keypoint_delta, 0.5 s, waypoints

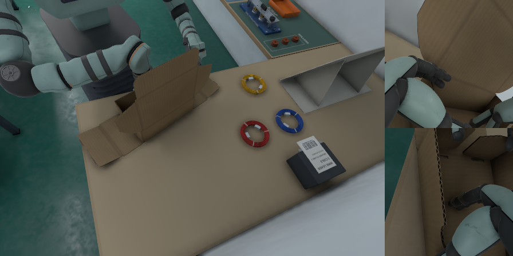R -109 591 472, -43 90 6, 89 44 -11, 81, tips 13 -7 103, 18 88 105, 3 94 103. L 7 549 502, -73 14 -66, -66 10 75, 74, tips 15 4 104, 18 -83 106, 3 -82 105. Base. Camera 628, 9 86 50, 99 -10 0

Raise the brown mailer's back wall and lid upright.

R502510497495492502491499502t499501501i500502499m498509500 L500507500499506503503494497t495501500i500500500m494501500 B500500500
